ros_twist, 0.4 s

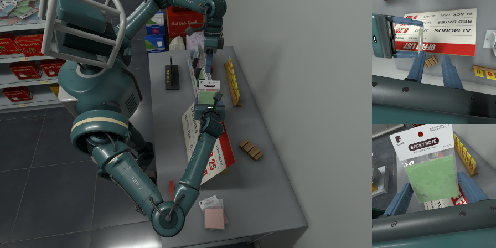R 431 -46 317, 17 90 -41, 98 -19 -1, 82. L 442 41 418, -10 -34 -94, 27 90 -35, 31. Base. Camera 259 -604 993, 8 56 -82, 99 -14 0

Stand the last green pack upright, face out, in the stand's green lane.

right_twist: {linear: {x: -0.010, y: 0.018, z: -0.010}, angular: {x: 0.06, y: -0.04, z: 0.05}}
right_gripper: {position: 0.068}
left_twist: {linear: {x: -0.021, y: -0.074, z: -0.041}, angular: {x: -0.05, y: 0.03, z: 0.25}}
left_gripper: {position: 0.031}
cmd_vel: {linear: {x: 0.000, y: 0.000}, angular: {z: 0.000}}
